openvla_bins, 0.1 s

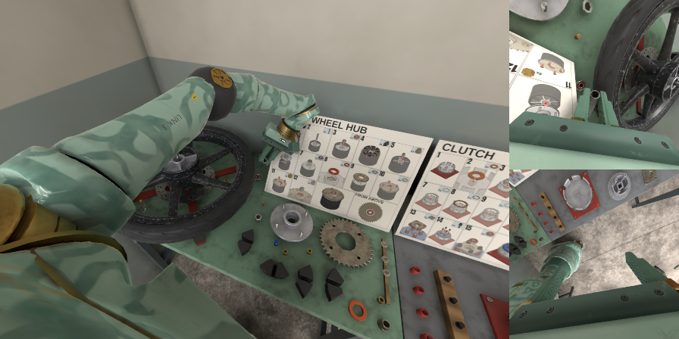R 531 242 25, 0 70 71, 82 41 -40, 110. L 37 -34 662, -48 65 59, -87 -42 -24, 16. Base. Head 35 45. Camera 570, 0 -71 -71

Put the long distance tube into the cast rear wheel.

128 128 128 128 128 128 255 128 133 128 124 128 128 19 128 128 128 128 128
